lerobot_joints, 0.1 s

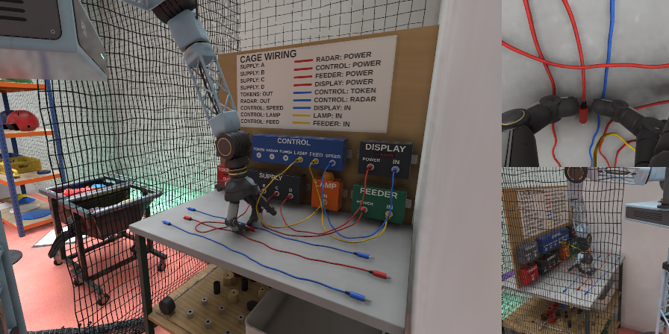R joints -56 77 -24 109 -69 -16 89, 527 270 4, 12 -8 -99, 85 52 6, 15, tips 0 -20 157, 30 125 157, 0 18 160, -30 122 159. Torso joints 793. Base. Camera 228 -478 390, 38 90 -22, 92 -39 0
{"j1.pos": -56.3, "j2.pos": 77.4, "j3.pos": -23.7, "j4.pos": 108.6, "j5.pos": -69.3, "j6.pos": -16.0, "j7.pos": 88.8, "grip.pos": 10, "thumb_x.pos": 0.0, "thumb_y.pos": -20.3, "thumb_z.pos": 157.1, "index_x.pos": 30.3, "index_y.pos": 124.5, "index_z.pos": 156.9, "middle_x.pos": 0.0, "middle_y.pos": 18.4, "middle_z.pos": 159.6, "ring_x.pos": -30.3, "ring_y.pos": 122.3, "ring_z.pos": 159.2, "t1.pos": 793.0, "forward.pos": 0.0, "left.pos": 0.0, "turn_left.pos": 0.0}

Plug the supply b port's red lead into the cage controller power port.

{"j1.pos": -56.4, "j2.pos": 77.7, "j3.pos": -23.9, "j4.pos": 108.4, "j5.pos": -68.8, "j6.pos": -16.1, "j7.pos": 88.5, "grip.pos": 10, "thumb_x.pos": 0.0, "thumb_y.pos": -20.9, "thumb_z.pos": 157.8, "index_x.pos": 30.3, "index_y.pos": 124.3, "index_z.pos": 156.4, "middle_x.pos": 0.0, "middle_y.pos": 18.6, "middle_z.pos": 159.6, "ring_x.pos": -30.3, "ring_y.pos": 125.3, "ring_z.pos": 156.2, "t1.pos": 792.8, "forward.pos": 0.0, "left.pos": 0.0, "turn_left.pos": 0.0}
